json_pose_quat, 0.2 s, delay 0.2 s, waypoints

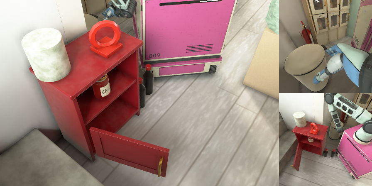R 235 -473 437, -5 -74 -67, -100 6 0, 81, tips 13 -10 103, 18 89 104, 3 90 105, -11 90 102, -24 88 86. Camera 1551 -399 1193, -67 6 -74, 11 99 -2
{"arm": {"position": [0.235, -0.473, 0.437], "rotation": [0.297, 0.625, -0.666, 0.278], "gripper": 0.081, "thumb": [0.013, -0.010, 0.103], "index": [0.018, 0.089, 0.104], "middle": [0.003, 0.090, 0.105], "ring": [-0.011, 0.090, 0.102], "little": [-0.024, 0.088, 0.086]}}

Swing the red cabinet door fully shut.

{"arm": {"gripper": 0.059, "thumb": [0.033, 0.011, 0.104], "index": [0.018, 0.076, 0.107], "middle": [0.003, 0.071, 0.106], "ring": [-0.012, 0.072, 0.105], "little": [-0.026, 0.075, 0.092]}}
